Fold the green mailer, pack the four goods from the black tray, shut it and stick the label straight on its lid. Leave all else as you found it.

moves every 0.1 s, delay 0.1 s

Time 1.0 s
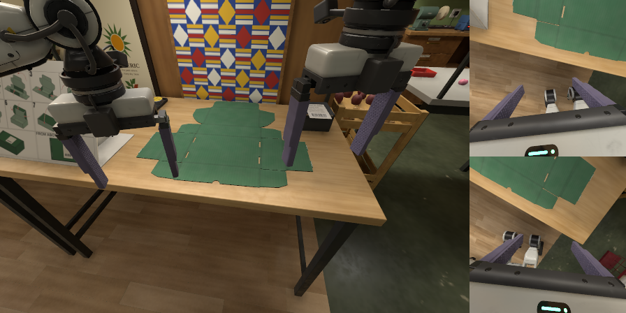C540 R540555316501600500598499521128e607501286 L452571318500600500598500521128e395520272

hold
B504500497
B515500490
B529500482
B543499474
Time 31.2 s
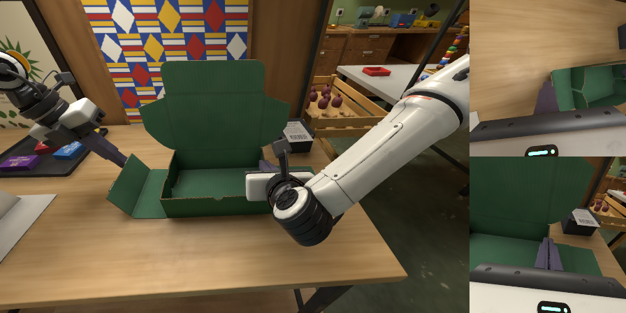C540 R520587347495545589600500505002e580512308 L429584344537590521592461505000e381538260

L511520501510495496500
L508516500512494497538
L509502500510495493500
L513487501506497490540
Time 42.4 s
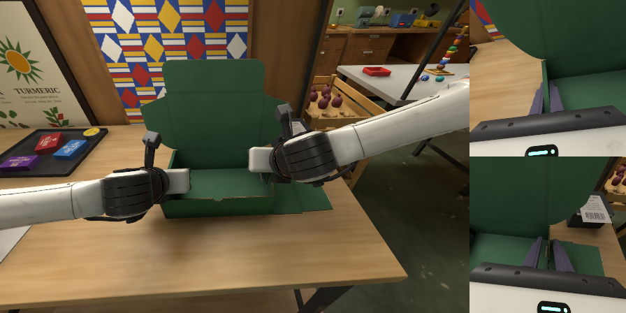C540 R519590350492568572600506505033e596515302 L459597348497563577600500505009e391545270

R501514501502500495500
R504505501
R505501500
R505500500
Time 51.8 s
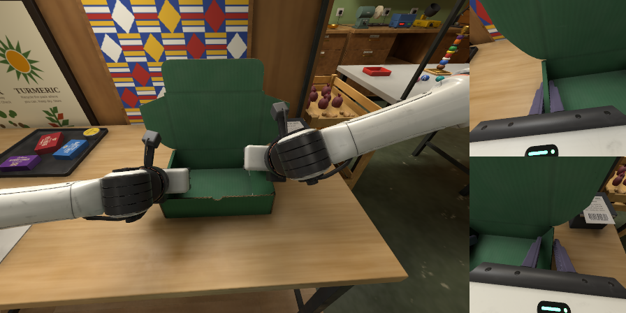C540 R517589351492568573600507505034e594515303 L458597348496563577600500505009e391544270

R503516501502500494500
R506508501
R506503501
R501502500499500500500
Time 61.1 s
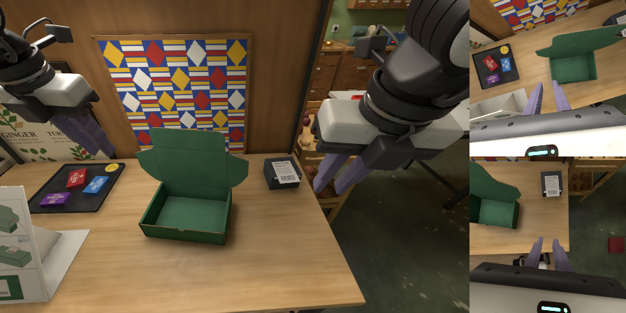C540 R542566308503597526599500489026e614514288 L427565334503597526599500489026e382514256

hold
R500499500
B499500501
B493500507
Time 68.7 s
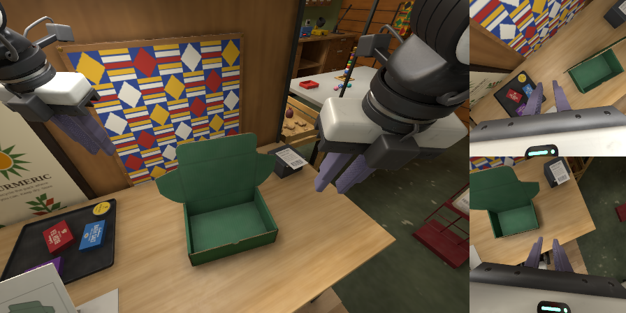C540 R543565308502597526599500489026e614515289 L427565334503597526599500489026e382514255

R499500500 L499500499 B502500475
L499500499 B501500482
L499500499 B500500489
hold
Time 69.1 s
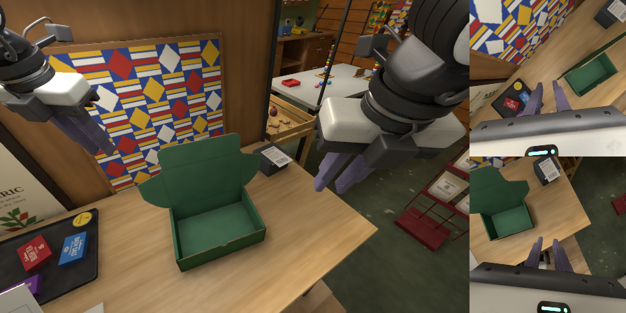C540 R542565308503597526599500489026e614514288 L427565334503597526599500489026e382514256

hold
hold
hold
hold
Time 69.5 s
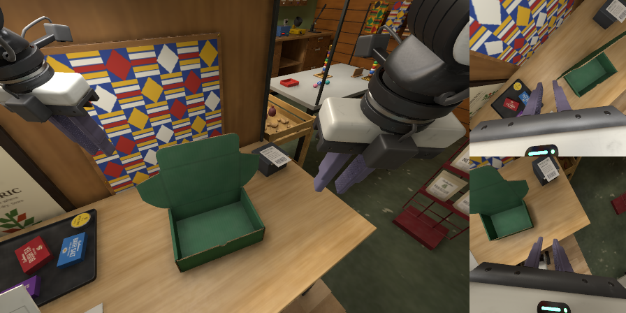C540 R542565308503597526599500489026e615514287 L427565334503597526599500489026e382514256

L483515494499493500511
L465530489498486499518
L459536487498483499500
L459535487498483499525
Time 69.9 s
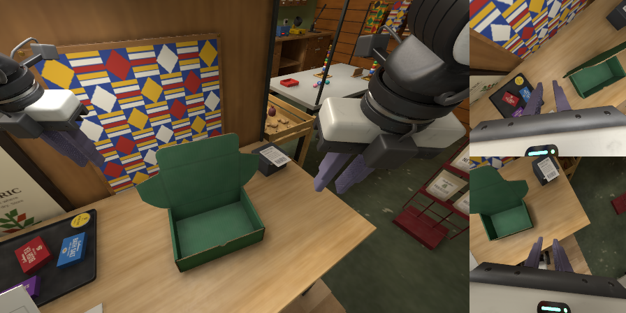C540 R542565308503597526599500489026e615514287 L417573331500597524600499503026e379518252

L460534487498483499500
L460534486498483500515
L460535487498483500500
L460535487498483499507e491511482
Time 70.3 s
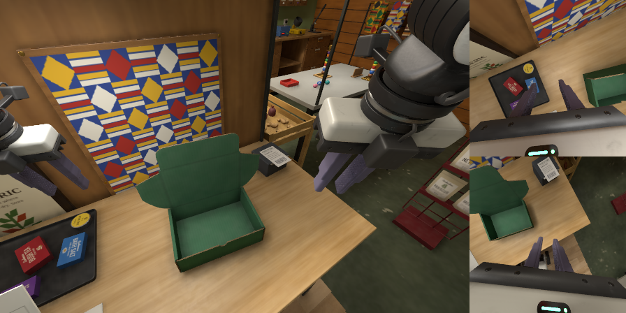C540 R542565308503597526599500489026e615514287 L399589325495598521596498529058e372525243

L460534487498483499500e493510485
L460534487498483500506e494512487
L459534487498483500500e495511488
L460535487498484499507
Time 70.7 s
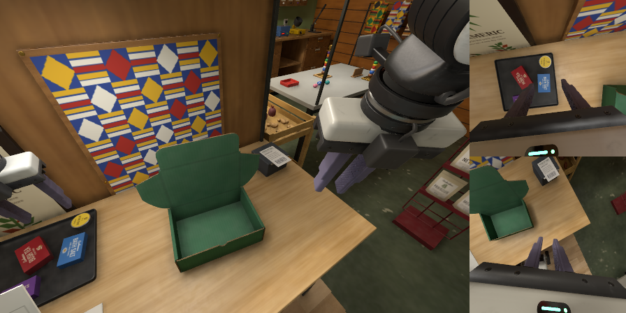C540 R542565308503597526599500489026e614514287 L382604319492598516585499553071e368530237

L460534487499484499500
L460534487499483500500
L463531488498484500500
L468527490498487500500
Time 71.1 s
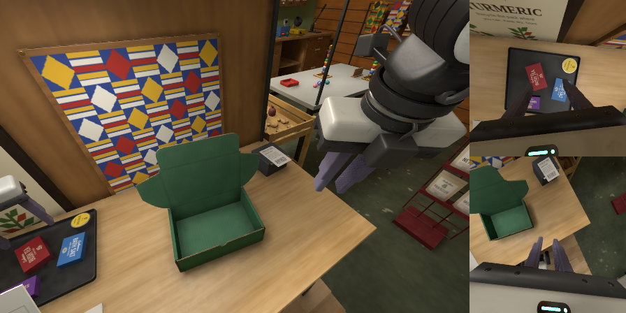C540 R542565308503597526599500489026e615514287 L364619313490599511569499573078e367535233

L479518494499491500500
L489510496500495500500
L496504498
hold
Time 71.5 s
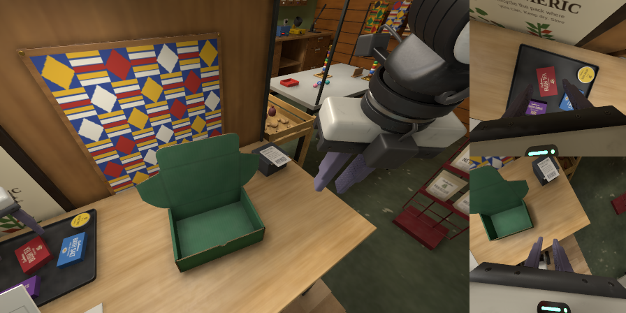C540 R542565308503597526599500489026e614514287 L356626311489599508560500580078e367538233

hold
L499512499
L499525497500499500500
L499529497
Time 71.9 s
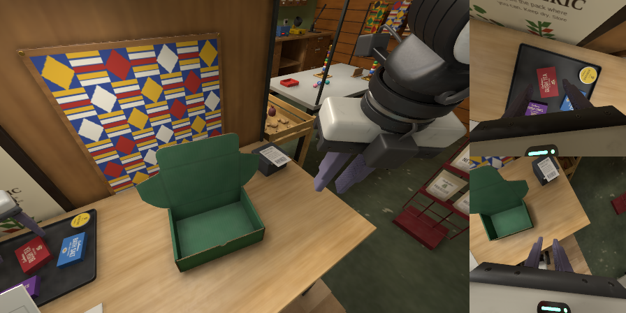C540 R542565308503597526599500489026e614514287 L355630310489599508560500580078e367539233

L500525499
L500521499
L500518499
L500511500
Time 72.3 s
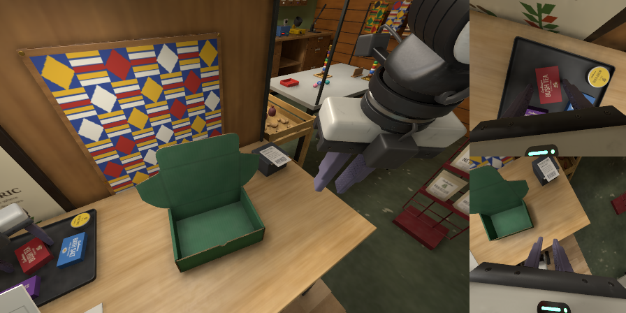C540 R542565308503597526599500489026e614514287 L355641309489599508559500581078e368543235

hold
hold
L500499500500500500496
Le500497501
L500500500500500500496
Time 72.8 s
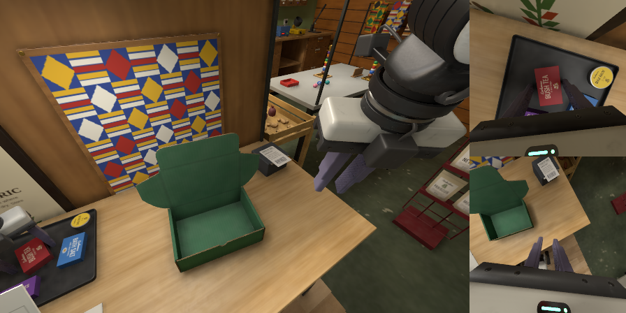C540 R542565308503597526599500489026e614514287 L355643310489599508559500581078e368544236

L500500500500500500496
hold
L500500500500500500496
L500500500
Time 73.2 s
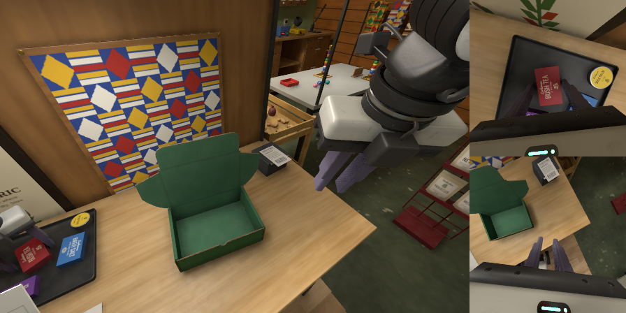C540 R542565308503597526599500489026e614514287 L355642310489599508559500581074e368543236

hold
L500500500500500500496
hold
L500500500500500500496
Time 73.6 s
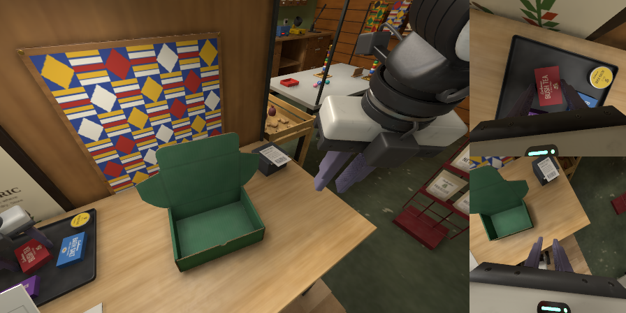C540 R542565308503597526599500489026e614514287 L355642310489599508559500581066e368543236

hold
L500500500500500500496
hold
L500500500500500500496
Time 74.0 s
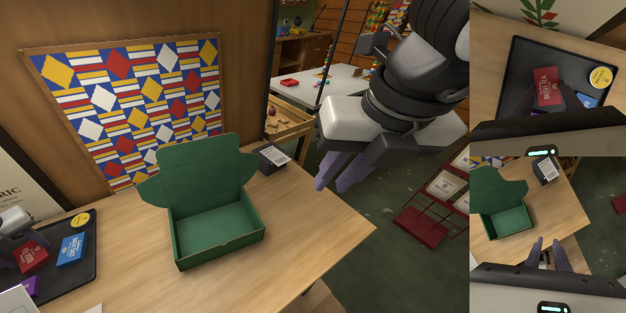C540 R542565308503597526599500489026e614514287 L355642310489599508559500581057e368543236

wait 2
L500500500500500500496
L500500500500500500496
L500500500500500500505
hold
L500498500
L500484500
L502468500
L510461502500502500500
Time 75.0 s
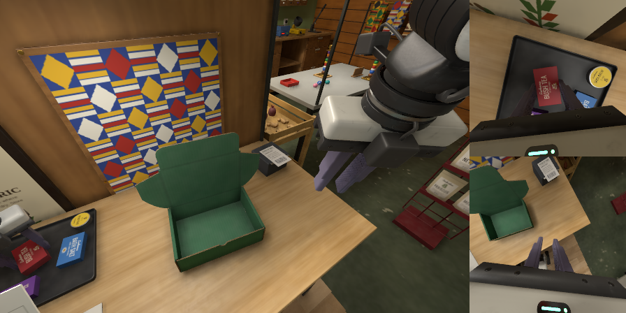C540 R542565308503597526599500489026e615514287 L355639309489599508559500581056e368542235

L520463504500504500500
L532467506499506500500
L541470507499508500500
L549474508500510500500e503487509
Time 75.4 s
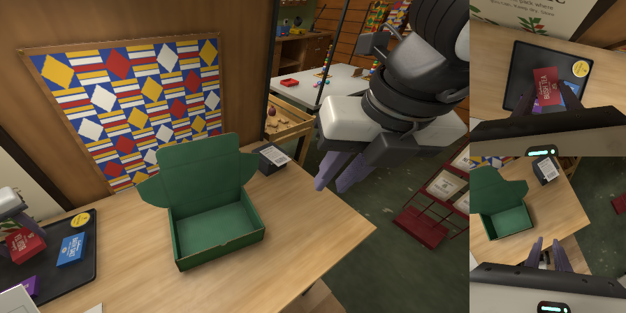C540 R542565308503597526599500489026e614514287 L364623311489599509564500577056e367537232

L554479507500511500500
L558485505499511499500
L561490503499511499500
L563492503500512499500
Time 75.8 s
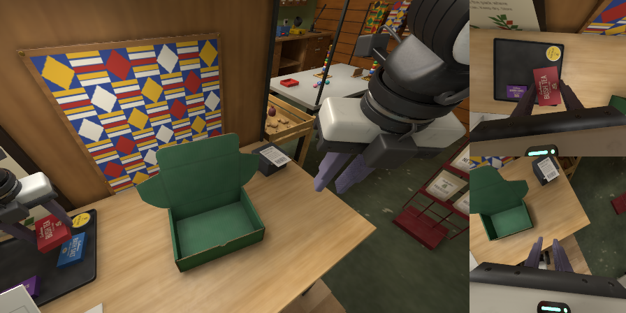C540 R542565308503597526599500489026e614514287 L387614314490599511575500566056e369533237

L563493502500512499500
L563495499500512500500
L562498497500512500500e516494529
L562501497500510499500e520495532
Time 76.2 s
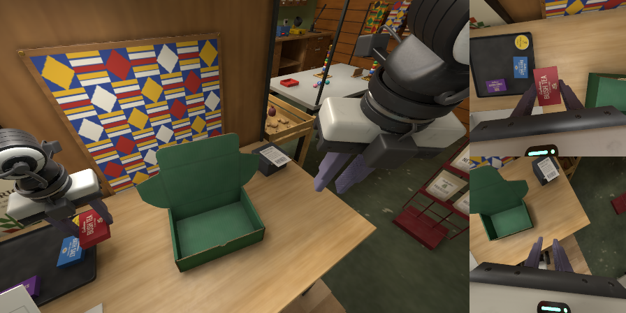C540 R542565308503597526599500489026e614514287 L415611314492599512586501551056e374532249

L562503499500509499500e526498536
L560507506500507499500e533501540
L558510514500505499500
L554512521500503499500
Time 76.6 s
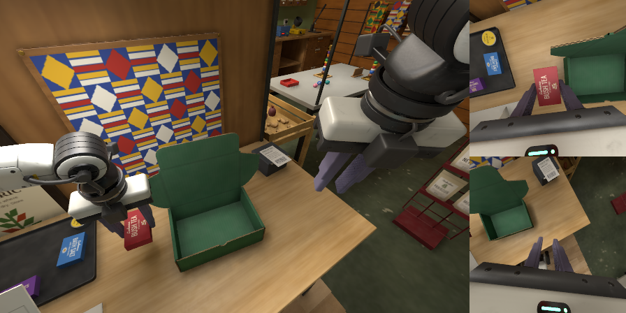C540 R542565308503597526599500489026e614514287 L442613315494599513592501539056e385530265

L550513526500502499500
L541513527
L530513525
L518509518
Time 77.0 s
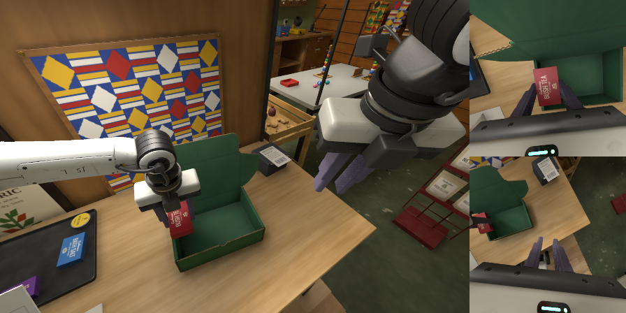C540 R542565308503597526599500489026e614514287 L464618325495599512593501536056e404535280

L509504511
L503501505
hold
hold
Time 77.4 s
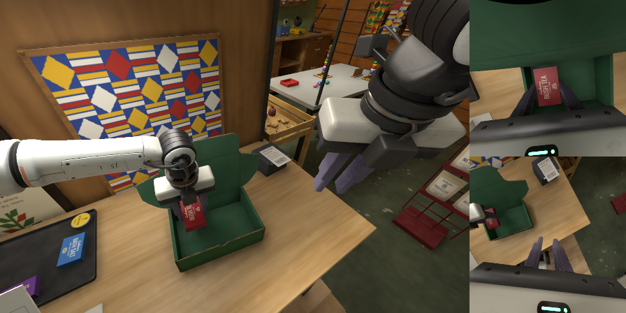C540 R542565308503597526599500489026e614514287 L470621330495599513593500536056e410537283

hold
L500500500
L500509501
L499524503500501500500
L498534503
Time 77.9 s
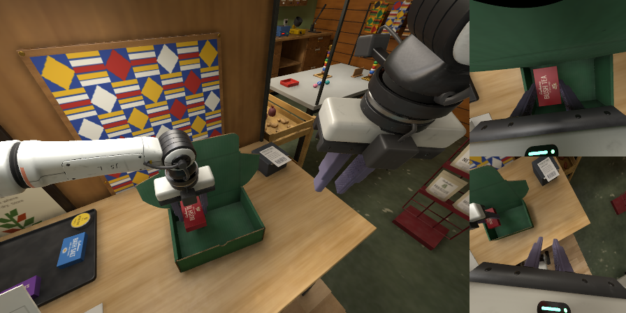C540 R542565308503597526599500489026e614514287 L469622330495599513593500536056e411538283

L499535502
L500531501501500500500
L499527501
L499520502
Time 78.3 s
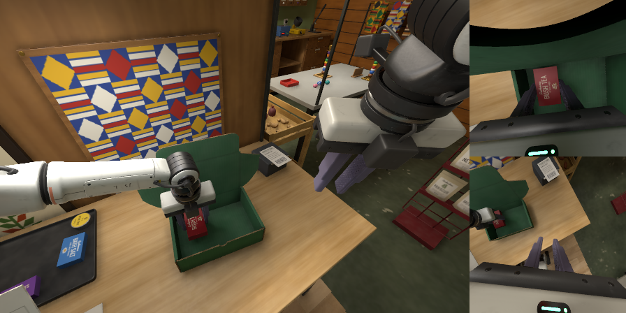C540 R542565308503597526599500489026e614514287 L469637331495599513594500535056e413546283

L499511503
L499504502500500500510
L499501501500500500509
hold
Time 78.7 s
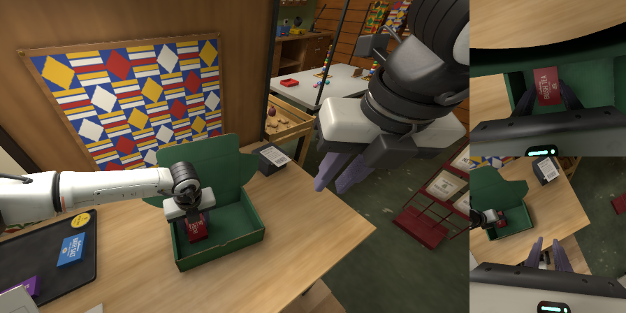C540 R542565308503597526599500489026e614514287 L469643332495599513594500535056e414549283

hold
hold
hold
hold
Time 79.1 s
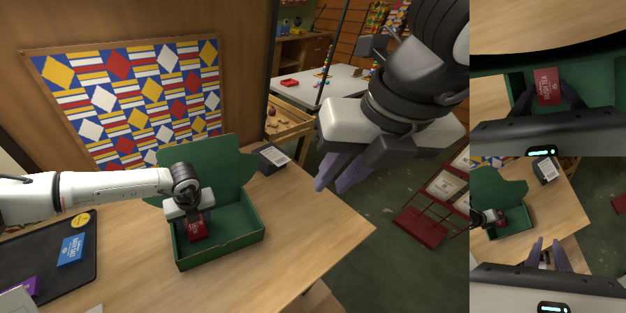C540 R542565308503597526599500489026e614514287 L468643332495599513594500535065e414549283

hold
L501480498
L502459495
L499453492
L494457490
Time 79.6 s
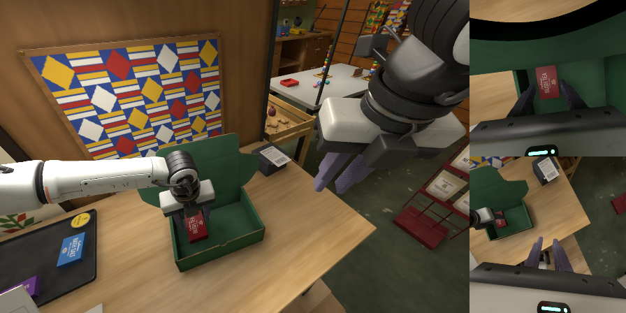C540 R542565308503597526599500489026e614514287 L469632331495599514594499535065e412544283

L483463486
L472468483e470478483
L461476480e465481477
L452483480499499500503
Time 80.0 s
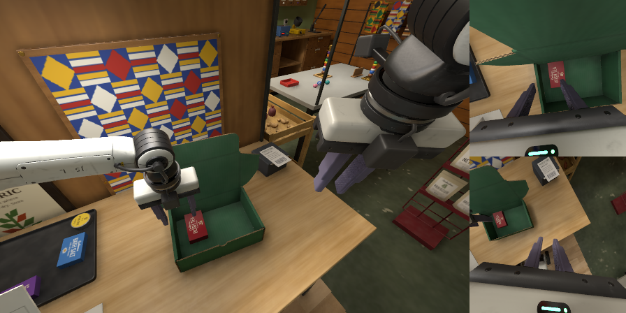C540 R542565308503597526599500489026e615514287 L459616324496599514594499535065e402534278

L447490483
L445494487499499501506
L443497492
L442498496499499500500
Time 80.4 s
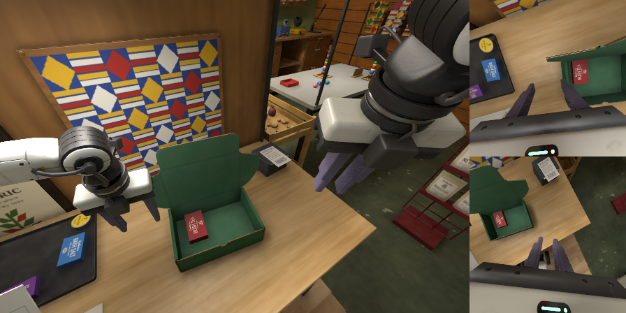C540 R542565308503597526599500489026e615514287 L436612318495599513593500536071e384531263

L442501498500498500500
L443503498
L444507497e485501471
L445511496499499501500
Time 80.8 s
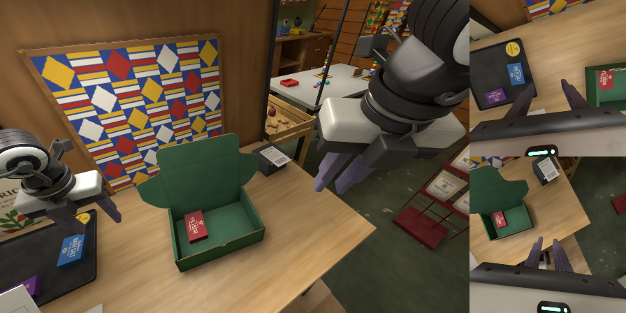C540 R542565308503597526599500489026e615514287 L411612316495599513593499538071e373532248

L448516495500498501500
L452520495
L460523495500499501500
L469523496
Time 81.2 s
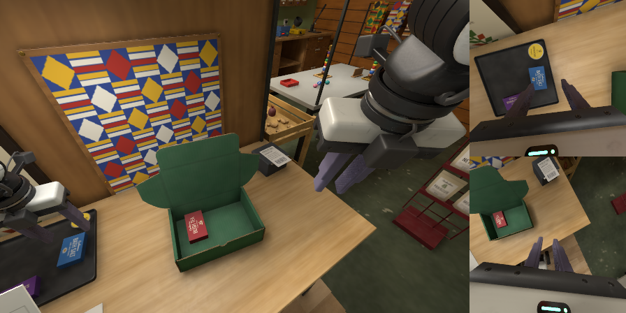C540 R542565308503597526599500489026e615514287 L388620314495599513592500539071e368535237

L479517497
L489510498
L495504499
L499501500500499500500
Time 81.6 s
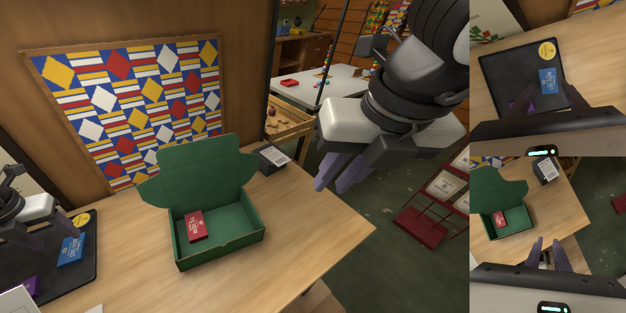C540 R542565308503597526599500489026e615514287 L381627313494599513592500540071e368538235

hold
hold
L501513500
L501526501
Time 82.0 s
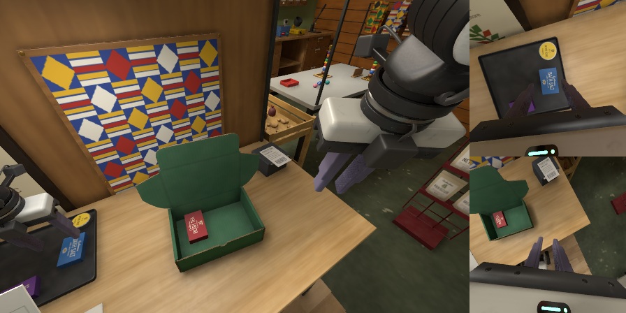C540 R542565308503597526599500489026e614514287 L380627313494599513591500541071e368538235

L500528501
L501524500
L500521499
L500518500
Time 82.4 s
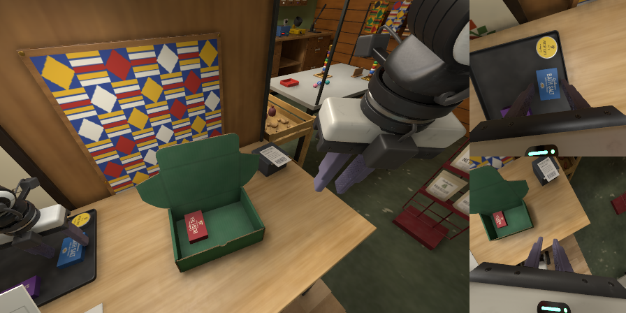C540 R542565308503597526599500489026e614514287 L381639313494599512591500541071e369542238

L500511501
L500504500
hold
L500499500500500500496
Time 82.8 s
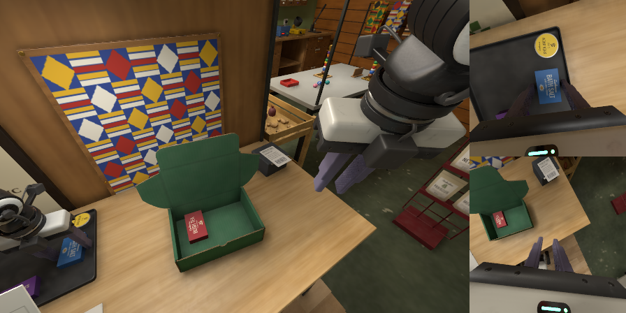C540 R542565308503597526599500489026e614514287 L381643313494599513591500540071e369544239

hold
L500500500500500500496
hold
L500500500500500500496
hold
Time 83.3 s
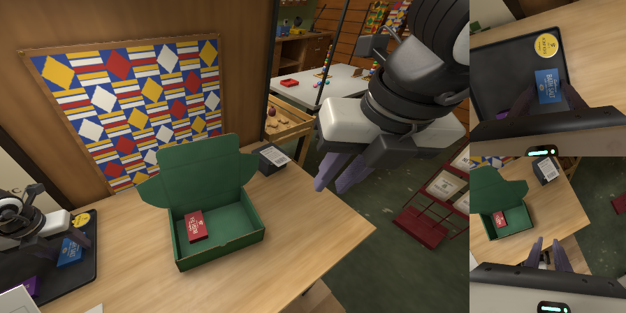C540 R542565308503597526599500489026e614514287 L381643313494599513591500540064e369544239

L500500500500500500496
hold
L500500500500500500496
hold
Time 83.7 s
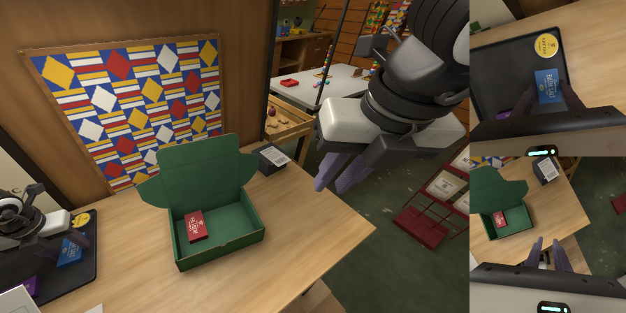C540 R542565308503597526599500489026e614514287 L381643313494599513591500540056e369544239

L500500500500500500496
hold
L500500500500500500496
L500500500500500500505
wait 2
L500484500e498491496
L502467500e496484491
L507460500
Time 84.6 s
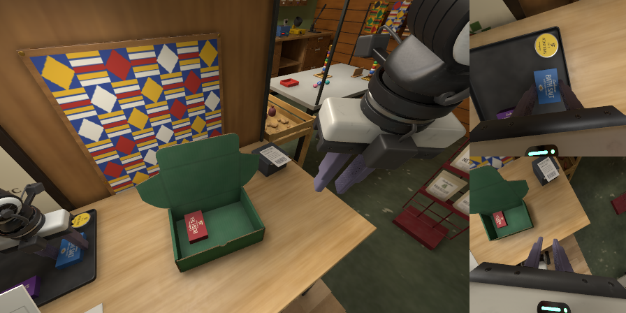C540 R542565308503597526599500489026e615514287 L381640313494599513591500540055e369542238

L514461500500501500500
L525462502
L535465503499501500500
L544470503499502500500
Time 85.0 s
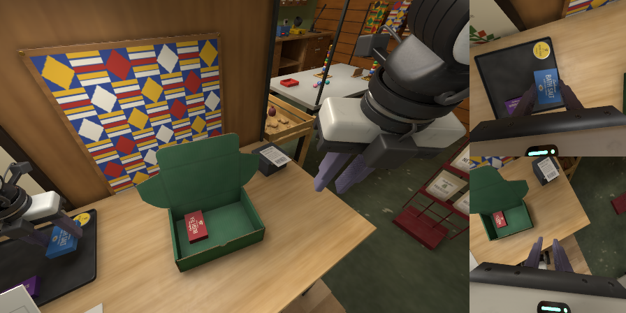C540 R542565308503597526599500489026e615514287 L387623314494599513592500540055e368536236

L550477503
L555484502500501500500e511490525
L558490500500502499500e514489528
L559495497500502499500e516494529
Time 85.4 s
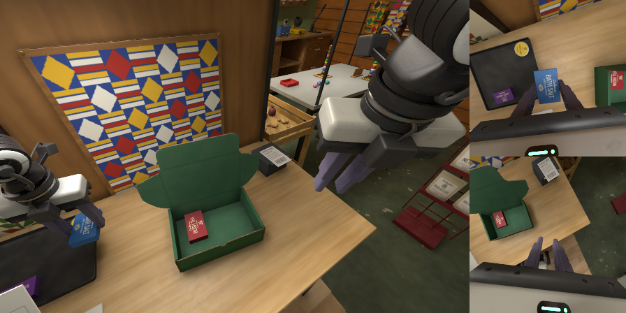C540 R542565308503597526599500489026e614514287 L409612315494599513593501538055e372532245

L560499496e520499533
L560503499e524500536
L558504504500501500500e531498539
L557505512
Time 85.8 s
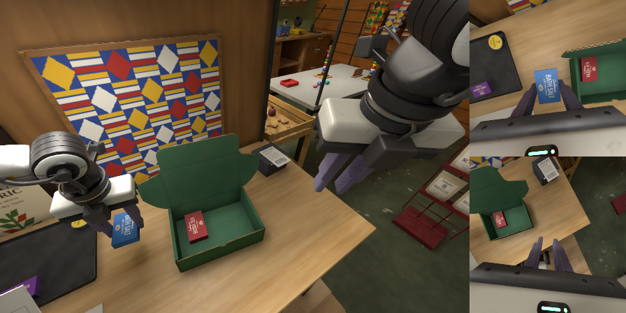C540 R542565308503597526599500489026e615514287 L435612314494599513593500536055e381531259

L556506519500501499500
L556507522
L555507523
L554507524
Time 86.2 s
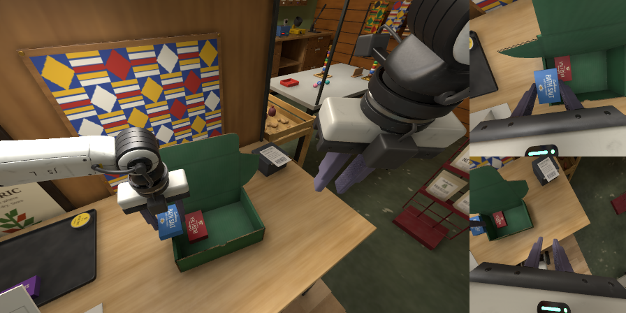C540 R542565308503597526599500489026e614514287 L460614321494599512594501535055e399532277

L551507525
L546507526
L541507526
L536508525
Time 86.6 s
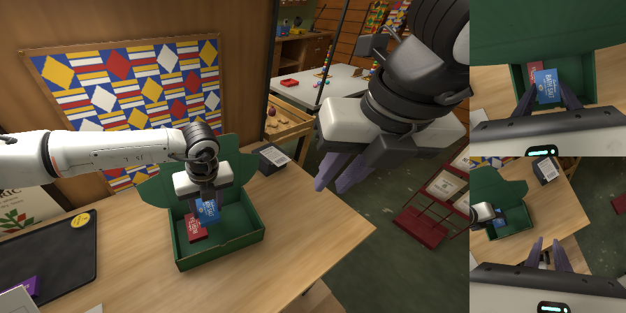C540 R542565308503597526599500489026e614514287 L483618331495599512593501535055e422536287

L529507523
L519505516
L509502510
L502501505
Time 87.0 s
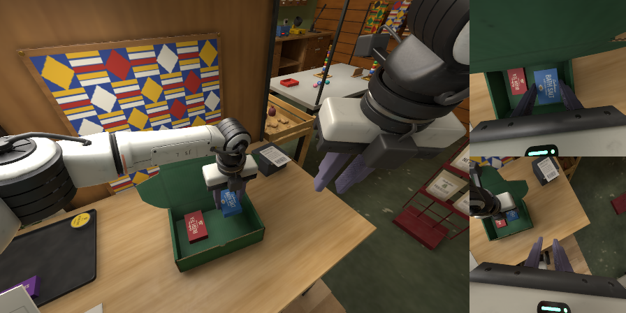C540 R542565308503597526599500489026e614514287 L496621340495599512594501535055e439540289

hold
hold
hold
L500499500
L500502501
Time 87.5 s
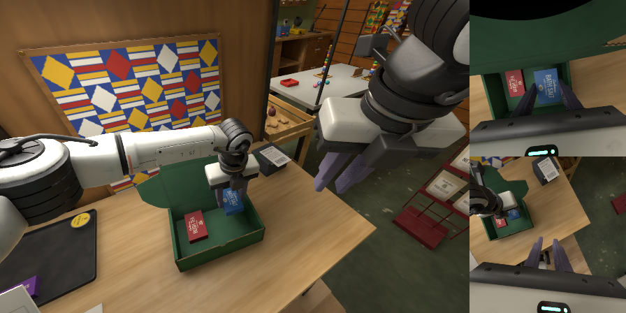C540 R542565308503597526599500489026e614514287 L497621341495599513594500535055e440541289

L499515503
L497529505
L498534505
L499534503
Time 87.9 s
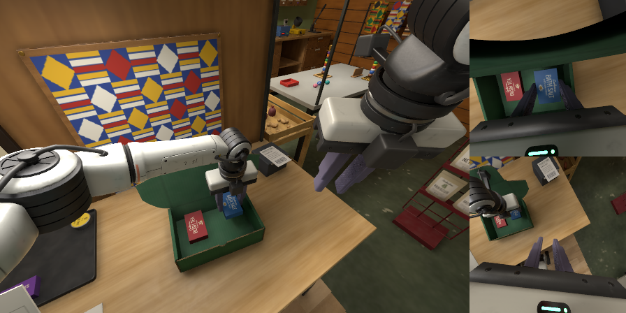C540 R542565308503597526599500489026e614514287 L496630342495599513594500535055e441544289

L500530501
L499524500
L499515501
L499507502501499500510
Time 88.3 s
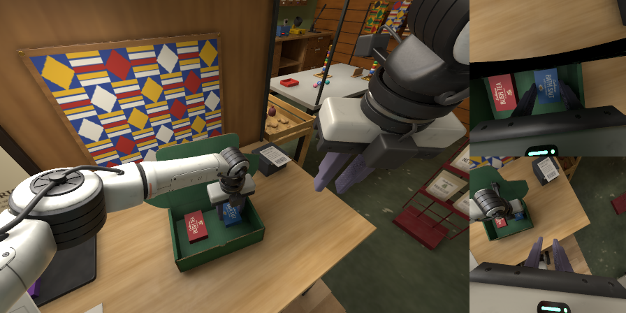C540 R542565308503597526599500489026e614514287 L496642343495599513594500535055e444552288

L500503501500499500509
L500501501500500500500
hold
L500500500
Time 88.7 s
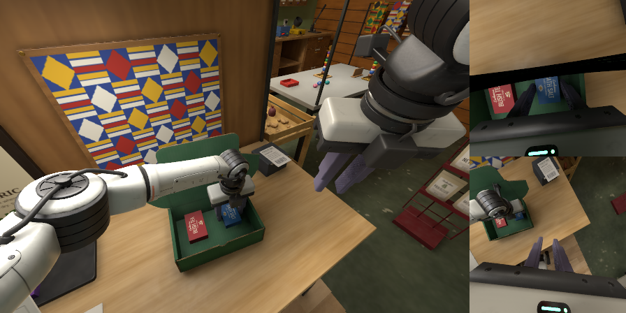C540 R542565308503597526599500489026e614514287 L496643344495599513593500536065e445553288

hold
hold
hold
L501478497
L501456494
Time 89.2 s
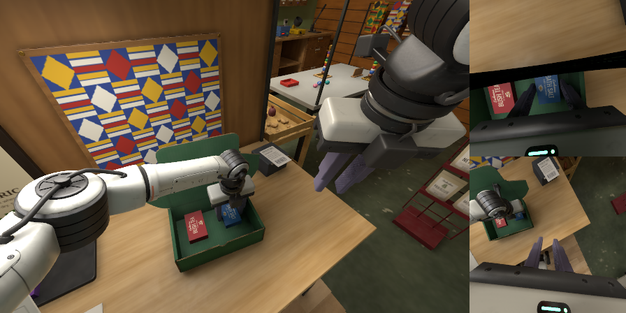C540 R542565308503597526599500489026e614514287 L496643344495599513593500536064e445553288

L497451491
L489457488
L475467483
L461476478
